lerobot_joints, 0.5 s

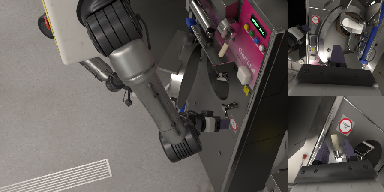R joints 18 27 -83 68 -58 -55 86, 429 -193 868, 91 -4 -41, -23 78 -58, 44. L joints -19 13 -47 80 -107 -35 118, 252 51 896, 91 -24 -34, 25 97 0, 0. Torso joints 652. Base. Camera -103 -841 2049, 20 59 -78, 93 -36 -3
{"right_j1.pos": 18.3, "right_j2.pos": 26.6, "right_j3.pos": -82.7, "right_j4.pos": 67.5, "right_j5.pos": -57.8, "right_j6.pos": -55.1, "right_j7.pos": 86.3, "right_grip.pos": 47, "left_j1.pos": -19.3, "left_j2.pos": 13.3, "left_j3.pos": -47.2, "left_j4.pos": 80.4, "left_j5.pos": -107.3, "left_j6.pos": -35.4, "left_j7.pos": 118.0, "left_grip.pos": 0, "t1.pos": 652.3, "forward.pos": 0.0, "left.pos": 0.0, "turn_left.pos": 0.0}

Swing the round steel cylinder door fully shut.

{"right_j1.pos": 21.1, "right_j2.pos": 21.3, "right_j3.pos": -83.2, "right_j4.pos": 55.0, "right_j5.pos": -62.7, "right_j6.pos": -51.4, "right_j7.pos": 93.3, "right_grip.pos": 47, "left_j1.pos": -12.6, "left_j2.pos": 11.5, "left_j3.pos": -50.2, "left_j4.pos": 72.6, "left_j5.pos": -110.6, "left_j6.pos": -37.4, "left_j7.pos": 124.4, "left_grip.pos": 0, "t1.pos": 652.6, "forward.pos": 0.0, "left.pos": 0.1, "turn_left.pos": 0.0}
